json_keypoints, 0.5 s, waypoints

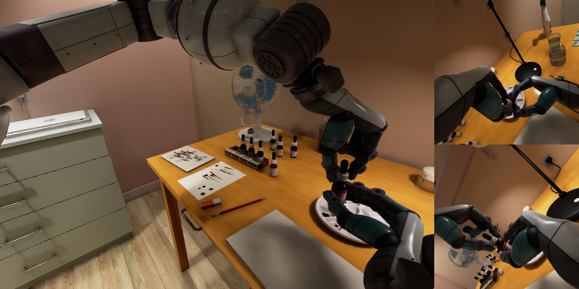R 675 -122 142, 35 94 -1, 94 -35 1, 19, tips 21 38 153, 33 77 155, 10 77 154. L 676 -114 193, -1 1 -100, -90 43 1, 4, tips 22 -41 153, 24 -76 154, 9 -55 80. Base. Camera 306 -256 410, 50 77 -40, 82 -57 -7
{"right": {"points": [632.9, -234.7, 143.4, 656.7, -115.5, 141.8, 692.8, -129.0, 142.2], "thumb": [20.9, 37.8, 153.1], "index": [32.8, 76.8, 154.8], "middle": [9.7, 76.8, 154.2]}, "left": {"points": [676.8, -115.1, 312.5, 665.3, -108.6, 192.7, 686.8, -118.8, 192.4], "thumb": [21.9, -41.5, 153.1], "index": [24.0, -76.4, 154.4], "middle": [9.0, -54.8, 79.8]}, "base": [0.0, 0.0, 0.000]}

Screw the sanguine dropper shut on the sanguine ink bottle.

{"right": {"points": [633.3, -234.6, 143.8, 663.8, -118.0, 142.3, 686.3, -126.3, 142.6], "thumb": [25.1, 71.8, 140.1], "index": [30.7, 59.8, 148.9], "middle": [8.2, 60.9, 147.3]}, "left": {"points": [677.5, -114.5, 310.7, 672.1, -106.5, 190.7, 680.5, -124.6, 190.8], "thumb": [23.0, -53.7, 149.3], "index": [25.8, -64.2, 150.9], "middle": [9.0, -55.6, 78.7]}, "base": [0.1, 0.0, 0.000]}
